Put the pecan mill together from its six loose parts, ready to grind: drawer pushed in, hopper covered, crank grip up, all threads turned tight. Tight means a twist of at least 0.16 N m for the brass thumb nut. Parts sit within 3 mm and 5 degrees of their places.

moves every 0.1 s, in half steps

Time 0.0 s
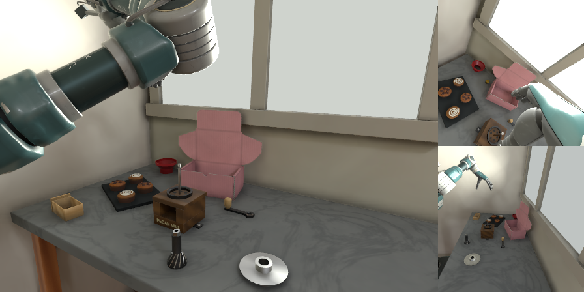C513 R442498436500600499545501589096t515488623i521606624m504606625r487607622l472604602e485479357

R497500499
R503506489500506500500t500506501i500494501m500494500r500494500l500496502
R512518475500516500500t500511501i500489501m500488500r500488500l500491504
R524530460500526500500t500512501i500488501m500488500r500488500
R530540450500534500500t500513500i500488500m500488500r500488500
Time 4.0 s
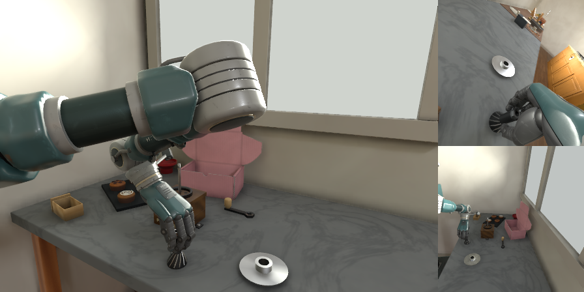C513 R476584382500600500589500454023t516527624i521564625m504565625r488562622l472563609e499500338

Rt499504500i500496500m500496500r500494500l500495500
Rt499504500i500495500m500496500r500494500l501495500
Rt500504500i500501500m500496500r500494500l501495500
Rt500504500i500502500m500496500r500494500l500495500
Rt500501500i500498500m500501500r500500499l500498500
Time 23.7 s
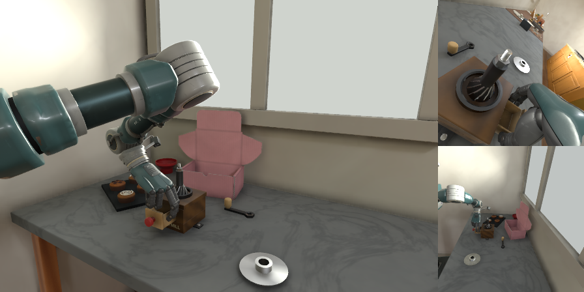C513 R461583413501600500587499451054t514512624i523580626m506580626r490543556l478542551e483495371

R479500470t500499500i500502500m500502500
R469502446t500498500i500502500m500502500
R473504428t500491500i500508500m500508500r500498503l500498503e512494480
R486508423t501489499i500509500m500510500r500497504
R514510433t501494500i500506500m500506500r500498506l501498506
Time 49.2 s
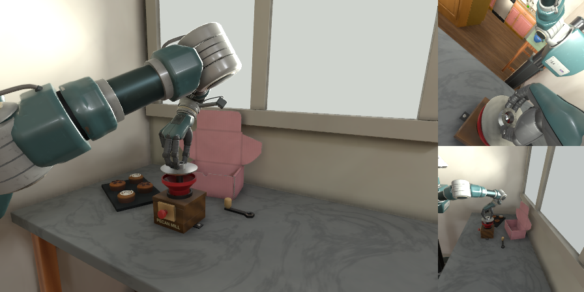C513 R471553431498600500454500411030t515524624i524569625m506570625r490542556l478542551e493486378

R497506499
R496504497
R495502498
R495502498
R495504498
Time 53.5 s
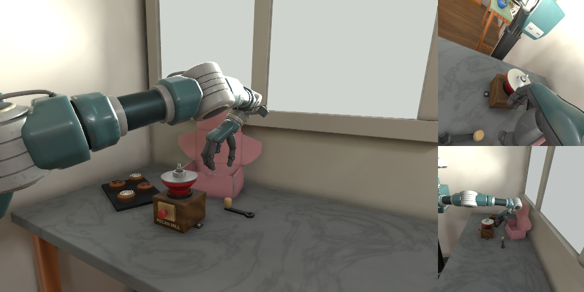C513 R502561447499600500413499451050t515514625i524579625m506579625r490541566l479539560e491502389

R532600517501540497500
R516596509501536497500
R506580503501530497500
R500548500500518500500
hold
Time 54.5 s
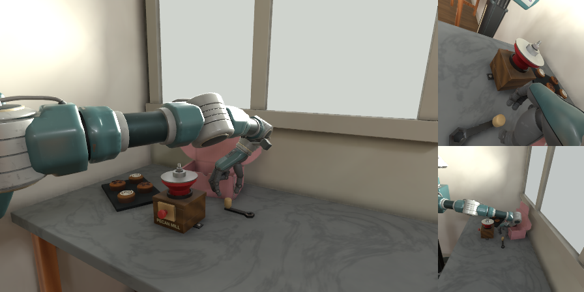C513 R507582450500600499403500475045t515516625i524577625m506577625r490541566l479539560e492517391

R503550496t500505500i500495500m500495500
R498542496t500505500i500495500m500495500
R495524496t500504500i500495500m500495500
Rt500505500i500495500m500495500
Rt500505500i500495500m500495500
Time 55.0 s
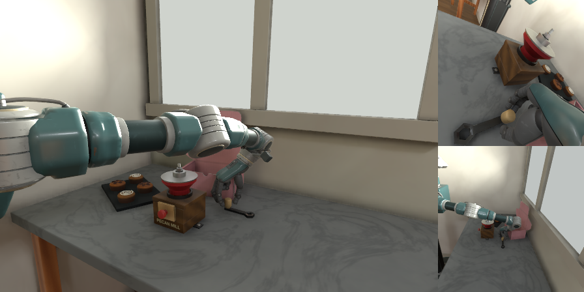C513 R507591449500600499403499474029t515524625i524568626m506568625r490541566l479539560e490523393

Rt500505500i500495500m500495500
Rt500506500i500495500m500495500
Rt500506500i500495500m500495500
Rt500505500i500494500m500495500
Rt500500499i500499500m500495500
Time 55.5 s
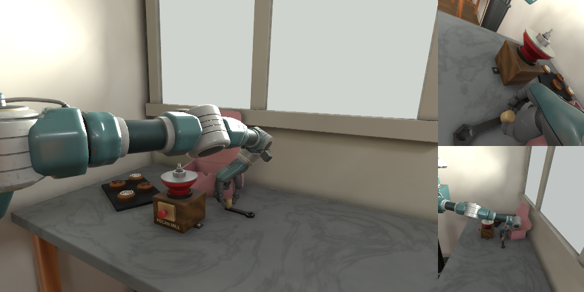C513 R507591449500600499403500474018t515529625i524563626m506562626r490541566l479539560e490523393

Rt500506498i499497499m500498499
Rt501513497i499495498m500497498r500500498l500501498
Rt501517496i499493498m500496498r500500497l501500497
Rt501513497i499494498m500496498l501500497
Rr500500497l501500497
Rr500500497
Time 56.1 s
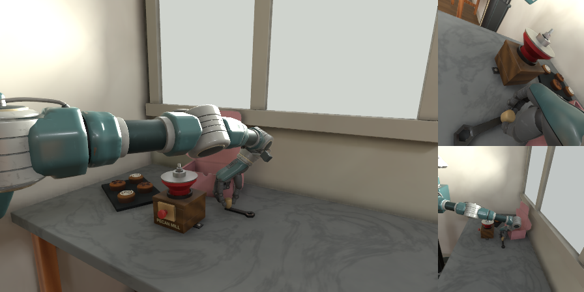C513 R507591449500600499403500474016t515531625i524562626m506561625r490541562l479539556e490523393

R495498496i499493498m500495498l500500498
R494498494r500500497l500500498
Rl500500498
Rt502513497r500501497l500501498
Rt502513496m500494497
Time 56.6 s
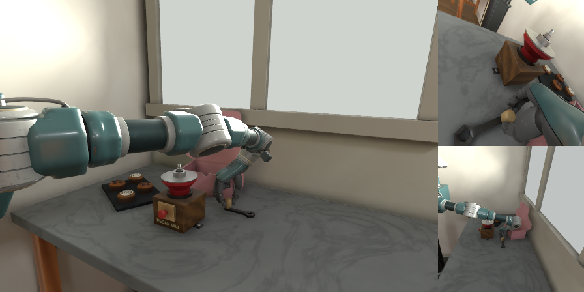C513 R507591449500600499403500474016t515531625i524562626m506561625r490541558l479540553e491522392

Rl500501499
R495488496502496499500t502514496i499492498r500501499l500501499
R494470497502488499500
R493456495500478500500r499501499l500501499
R490452494500468500500
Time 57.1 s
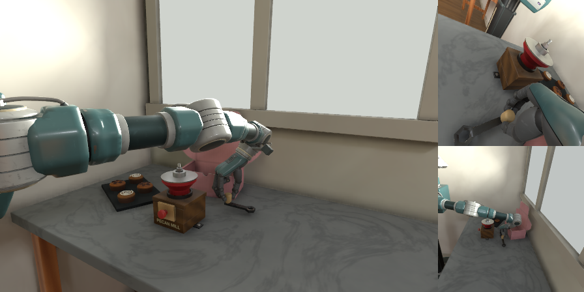C513 R507585449500600500407500464016t515531625i525562626m507561625r490542556l478541551e491520392

R488450491499462498500i498492497r500501499
R486452487499460498500t502515495m499493497
R484454483500458500500
R482456483500458500500
R480456479500460500500e501456493
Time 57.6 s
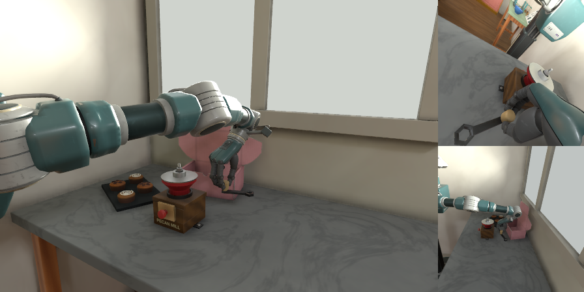C513 R504573446500600500426500433016t515531624i524562626m506561625r490543556l478542551e490511392

R477458478499460498500
R478460476499460498500
R475462475500458500500
R475464475500458500500
R475464475500460500500
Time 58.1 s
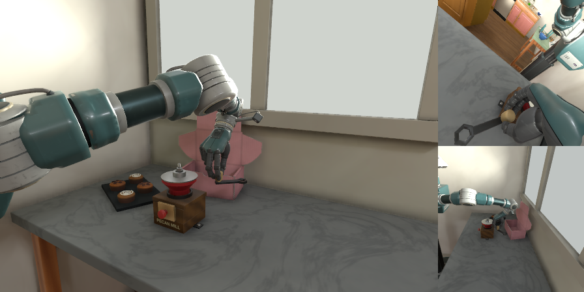C513 R499564440501600501455501410016t515531624i524562626m506561625r490543556l478542551e492498387

R474466473498460501500
R471466472498460501500
R471468472499460498500
R471468472499460498500
R471470472500458500500e499466478
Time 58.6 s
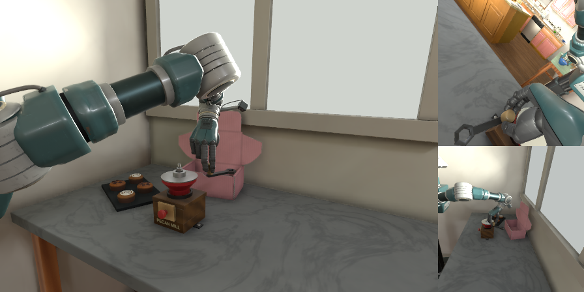C513 R492556432500600500491500400016t515531624i524562626m506561625r490543556l478542551e493489380

R471470472500458500500
R470470471500460500500
R470472471500460500500
R470472471500460500500
R470474471499460498500
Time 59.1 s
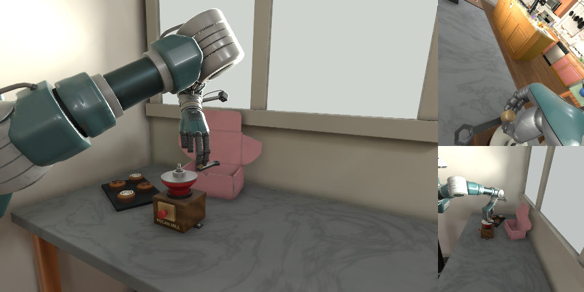C513 R486549426500600501524501403016t515531624i524562626m506561625r490543556l478542551e494482373

R469474469499460498500
R469474469500460500500
R469476469500460500500e500478470
R469478469500458500500e489464472
R467480468500458500500e486460469
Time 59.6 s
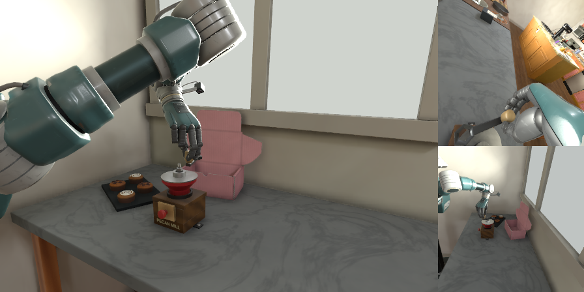C513 R479543417500600501560500420016t515531624i524562626m506561625r490543556l478542551e493475365

R466482466500460500500e493472470
R470492471498464501500i498491497m500494498
R479504477498468501500
R486510487500478500500
R490506494500490500500
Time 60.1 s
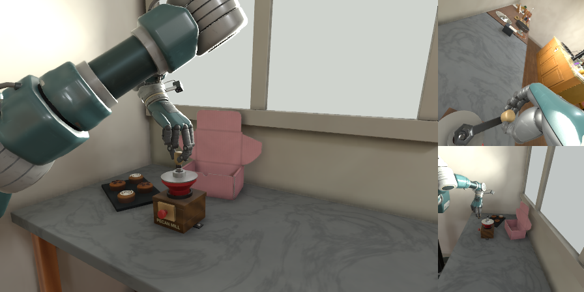C513 R474543411500600500580501439016t515531624i524562626m506561625r490543556l478542551e493471360

hold
hold
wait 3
R500500500
hold
hold
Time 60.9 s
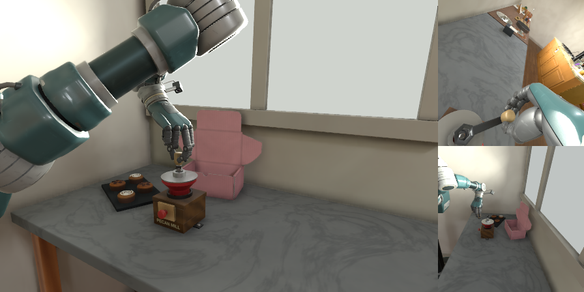C513 R474543411500600500580500440016t515531624i524562626m506561625r490543556l478542551e493472360

hold
R496502500
R496506500
R497514499
R497518499
R497518499
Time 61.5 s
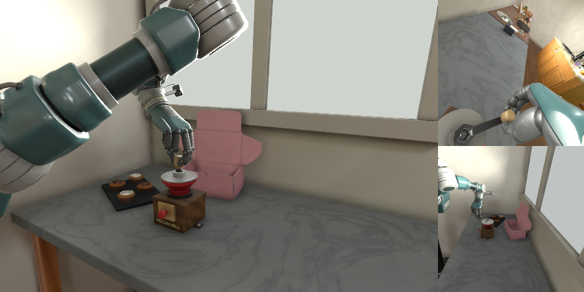C513 R474546411499600500580500440016t515531624i524562626m506561625r490543556l478542551e494473361

R497516499
R497510499
hold
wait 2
R497500499
R497502499
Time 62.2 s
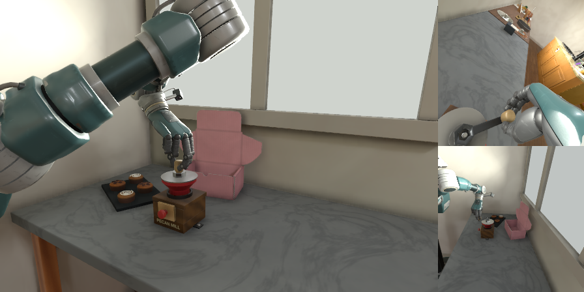C513 R474548411500600500580500440016t515531624i524562626m506561625r490543556l478542551e494474362

R499504498
hold
R496502497
Rt501515496
R495500498
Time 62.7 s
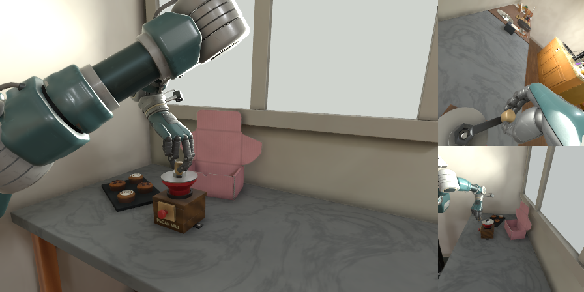C513 R474549411499600500580500440016t515531624i524562626m506561625r490543556l478542551e494474362

R493500499
hold
R495500498
hold
R499500498
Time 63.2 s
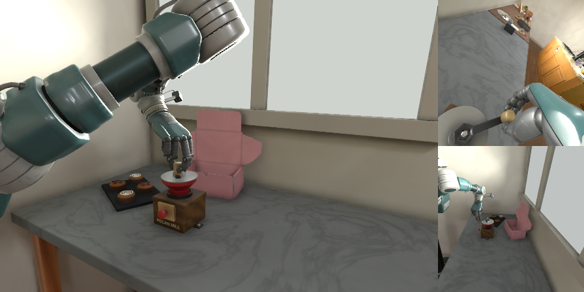C513 R473549411500600500580500440016t515531625i524562626m506561625r490543556l478542551e494474362

hold
R500502500
R498506501
R496508500
hold
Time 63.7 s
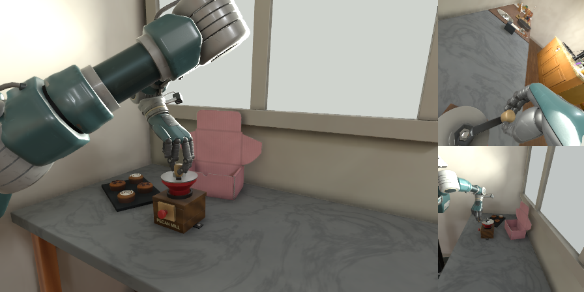C513 R473551411499600500580500439016t515531625i524562625m506561625r490543556l478542551e495475362

hold
R497498499502498499500
hold
hold
R497508495516500500500t501511497i499493498m500496499
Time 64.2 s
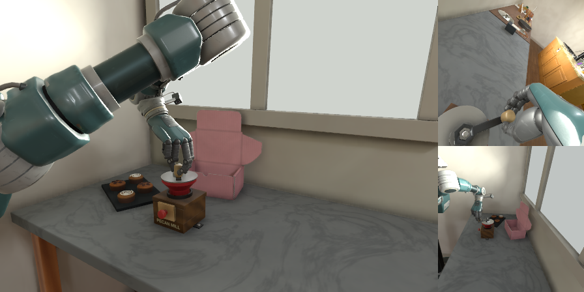C513 R473551411500600501580501440016t515531625i524562625m506561625r490543556l478542551e495475362

R499518489529500503500t500504499i500498499m500499499e522510452
R499514489524500503500t500499500i500501500m500501500
R497504495t500499500i500501500
Rt500498500i500502500m500502500
Rt500498500i500502500m500503500
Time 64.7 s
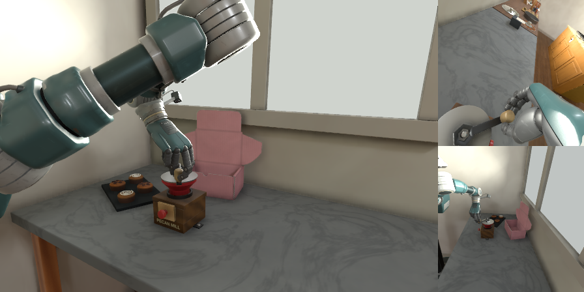C513 R473553410498599515580510441020t515529625i524564626m506563625r490543556l478542551e497476356

Rt500495500i500505500m500506500r500499501l500499501
Rt500491500i500510500m500512500r500499502
Rr500498506l501498505
Rm500505500r500499504l501499504
Rl501498504
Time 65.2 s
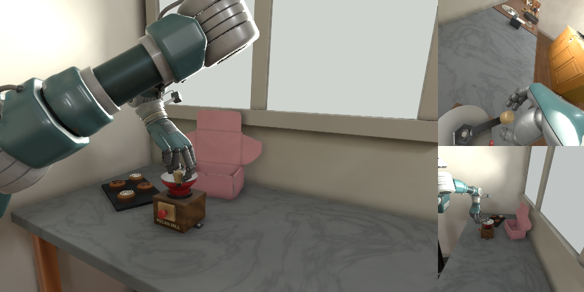C513 R473553410498599515580510441040t515520625i524574626m506575625r490541561l479540555e498476356

R497488499t500498500i500501500m500501500r500498503l500500504
R497464499500498500500t500496500i500503500m500503500r500498503l500500504
R496446505498492501500r500499503
R493446517495478503500
R488458532491468505500r500501501
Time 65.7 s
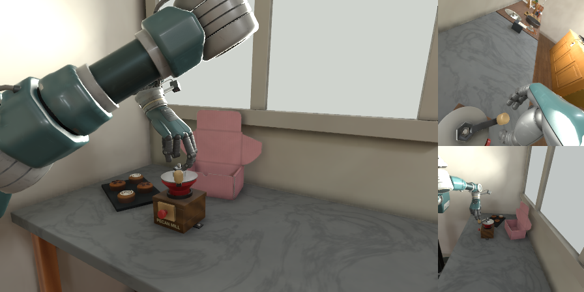C513 R473546411497599514582510444046t514516625i524577626m506578626r490539564l478539559e497474354

R484472547488464504500r500501501
R482486555488462502500
R479496559489462501500r500500501
R479502557489462501500e483498544
R480506556489462501500e481498544
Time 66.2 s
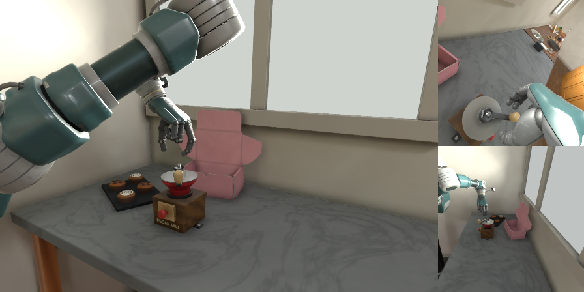C513 R469541425491600500597509476047t514516625i524578626m506578626r491540566l479539560e492472364

R482508555489464501500
R480510556490464499500
R480512556490462499500
R480514556490462499500
R480514556489462497500
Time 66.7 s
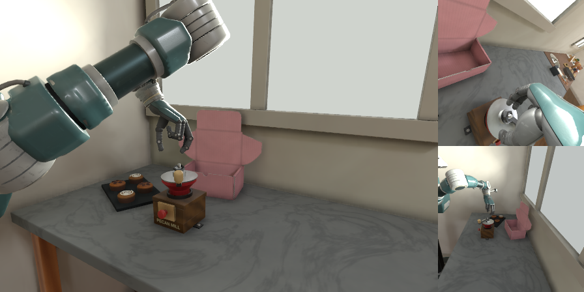C513 R464544439493599487599508509047t514516625i524578626m506578626r491540566l479539560e487474376

R482516555491464496500
R480516556491464496500
R481518553491462496500
R481518553490462494500
R481518553492462493500
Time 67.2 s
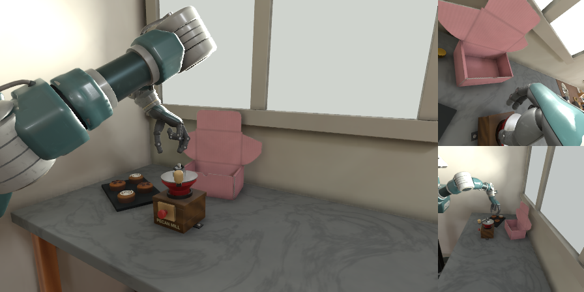C513 R460549453503597477591507541047t514516625i524578626m506578626r491540566l479539560e481478387

R481520553492464493500
R482522551493464492500
R482522551493462490500
R482522551493462490500
R483524552493464492500
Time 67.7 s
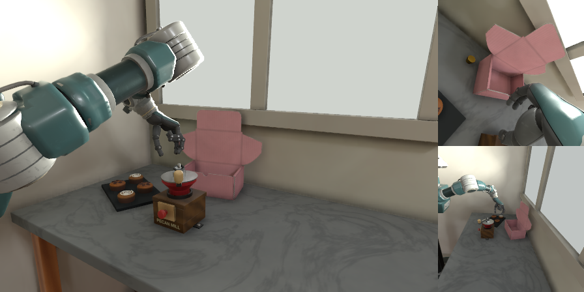C513 R457555467519594473573505568047t514516625i524578626m506578626r491540566l479539560e474482396

R483524552495464491500
R484524550496462488500
R483524548496462488500
R485526549496462488500e486534525
R485526549497464490500e492542523
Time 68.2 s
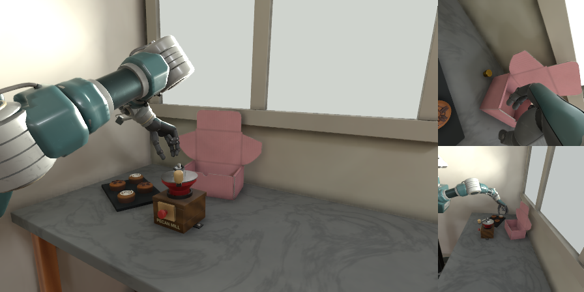C513 R454561481536591477547504588047t514516625i524578626m506578626r491540566l479539560e469488403

R487528548499464489500
R487528548499462489500
R487526548500462487500
R488528545501462488500
R491530546501462488500e500544513
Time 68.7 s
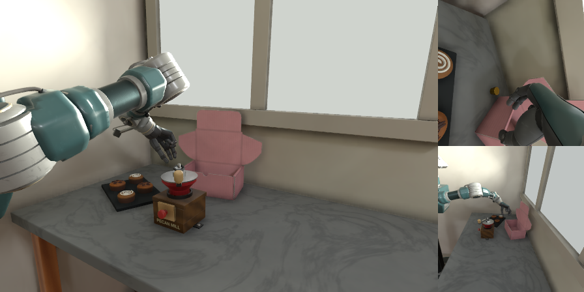C513 R451568494550586490515502599047t514516625i524578626m506578626r491540566l479539560e466496408

R494534544501464488500e505554513
R496534543502464487500
R498534542503462489500
R500536541503462489500
R505538538505462488500
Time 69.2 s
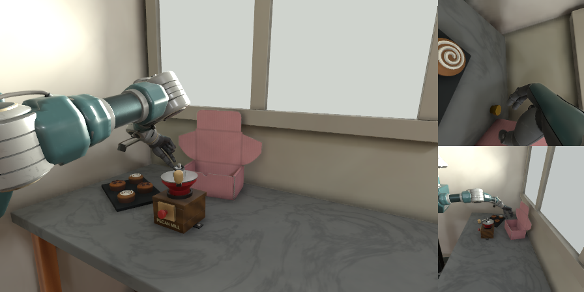C513 R451577506559580510482501598047t514516625i524578626m506578626r491540566l479539560e466506410

R508540532506464490500
R513536525504468491500
R513528516503476494500
R508514507503486496500
hold
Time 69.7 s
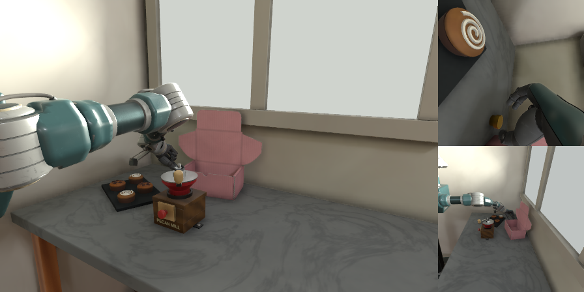C513 R454585513559576527459500591047t514516625i524578626m506578626r491540566l479539560e468512410

hold
hold
R513516502t501505500i500495500m500495500
R528534505500498500500t501506500
R532542508t500506500i500494500m500495500
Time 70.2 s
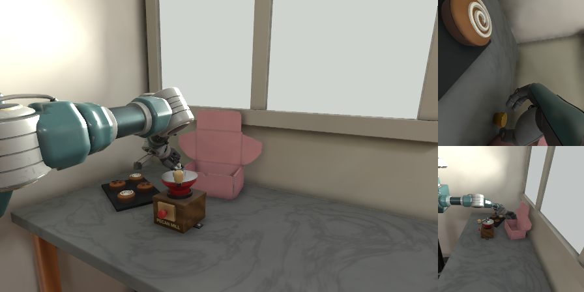C513 R458590514559576528457500591038t515520625i524573626m506574626r491540566l479539560e468514410

R525532509t500506500i500494500m500495500
R512518505t500505500i500494500m500495500
Rt500505500i499494500m500495500
Rt500506500m500495500
Rt500501500i500500499m500495500
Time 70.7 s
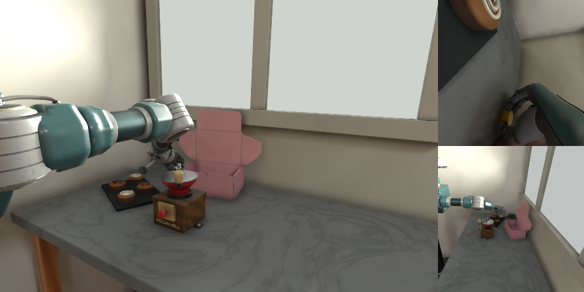C513 R460593515559576528457500590026t515526625i524567626m506567626r491540566l479539560e468518410

Rt500502499i500498499m500499499
Rt500507498i500495499m500498499
Rt501512497i499493499m500497498r500500498l500500497
R497498499t501511498i499494499r500500497l501500497
Rm500496499
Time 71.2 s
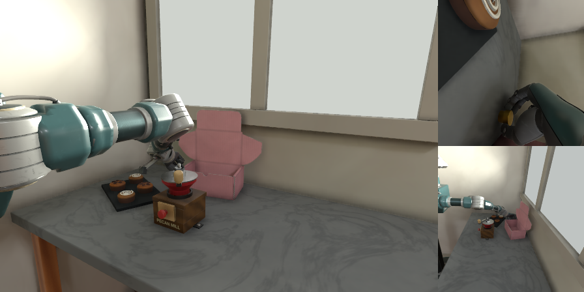C513 R460593515559576528457500590024t515527625i524566626m506566625r491540564l479539557e468518410

Rr500500497l501501498
R496498497r500500497l500500498
R494492497t501510497l500500498
R487486493t501511497m500495498r500500497l500500498
R467480486l500501498
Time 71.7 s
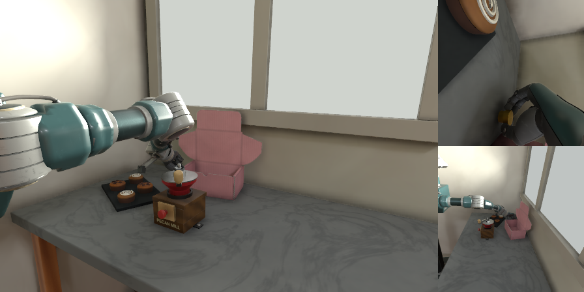C513 R459592515559576528457500590024t515527624i524566626m506566625r491540560l479540554e468517410

R452478478i499493498r499501497l500501498
R461484482t501511497l500501498
R484492491t502513497m500495498
Rr500501499l500501499
Rl500501499
